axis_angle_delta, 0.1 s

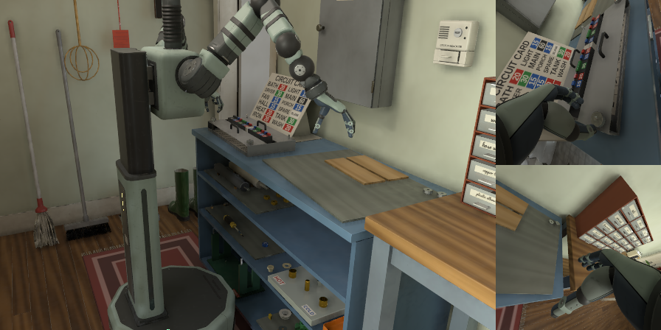R 342 -538 247, 0 0 -100, 77 -64 0, 81, tips 13 -10 103, 18 89 104, 3 90 105, -11 90 102. L 388 455 109, 2 1 -100, -77 64 -1, 42, tips 13 -12 104, 20 -67 105, 5 -67 105, -8 -34 55. Base. Camera -420 -1484 566, 43 84 -33, 89 -46 1

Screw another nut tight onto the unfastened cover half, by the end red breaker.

right position: 0.0 0.0 0.0
left position: 0.0 0.0 0.2; rotation: 0.00 0.00 1.00 4.5; gripper: 4.2; thumb: 0.0 0.0 0.0; index: 0.0 0.1 0.0; middle: 0.0 -0.1 -0.1; ring: 0.0 0.0 -0.1
base: 0.0 0.0 0.0
